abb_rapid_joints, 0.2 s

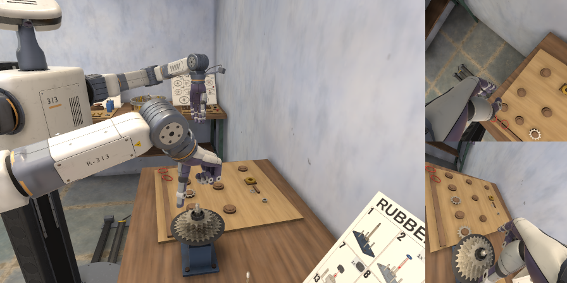R joints 82 46 -73 90 100 -67 -25, 593 -160 202, 1 0 -100, 41 91 0, 71, tips 15 -12 123, 16 104 124, 6 43 75, -10 40 66, -22 39 59. L joints 95 77 -80 106 100 -100 131, 470 363 239, 12 -67 -74, 13 -73 68, 31, tips 24 -57 117, 21 -103 125, 4 -103 125, -12 -104 122, -28 -102 103. Torso joints 681. Base. Camera 734 -654 526, -19 91 -36, 98 21 0
T_ROB_R: MoveAbsJ [82.4,46.4,-72.9,90.0,99.5,-67.2,-25.5], vmax, fine, tool0;
T_ROB_R: g_MoveTo 70.6;
T_ROB_R: Set_thumb [15.4,-11.8,123.2];
T_ROB_R: Set_index [15.8,104.3,124.3];
T_ROB_R: Set_middle [6.1,43.3,75.4];
T_ROB_R: Set_ring [-10.1,40.0,66.1];
T_ROB_R: Set_little [-21.6,39.3,59.3];
T_ROB_L: MoveAbsJ [95.3,76.7,-80.2,105.8,99.7,-100.5,130.7], vmax, fine, tool0;
T_ROB_L: g_MoveTo 31.3;
T_ROB_L: Set_thumb [23.8,-57.0,116.8];
T_ROB_L: Set_index [21.2,-103.3,125.0];
T_ROB_L: Set_middle [4.2,-103.3,125.3];
T_ROB_L: Set_ring [-12.5,-103.7,121.8];
T_ROB_L: Set_little [-27.7,-102.3,103.4];
Set_torso [681.4];
Set_base [0.0,0.0,0.0];

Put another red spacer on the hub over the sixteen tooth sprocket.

T_ROB_R: MoveAbsJ [82.6,46.1,-73.0,90.6,99.2,-67.1,-24.5], vmax, fine, tool0;
T_ROB_R: g_MoveTo 62.3;
T_ROB_R: Set_thumb [14.4,-0.8,124.2];
T_ROB_R: Set_index [14.8,92.3,125.3];
T_ROB_R: Set_middle [5.7,43.1,74.2];
T_ROB_R: Set_ring [-10.1,39.9,65.7];
T_ROB_R: Set_little [-20.9,39.5,58.4];
T_ROB_L: g_MoveTo 30.8;
T_ROB_L: Set_thumb [23.8,-57.0,116.7];
T_ROB_L: Set_index [21.1,-103.2,125.4];
T_ROB_L: Set_middle [4.1,-103.7,125.6];
T_ROB_L: Set_little [-28.1,-102.4,103.6];
Set_base [0.0,0.1,0.0];
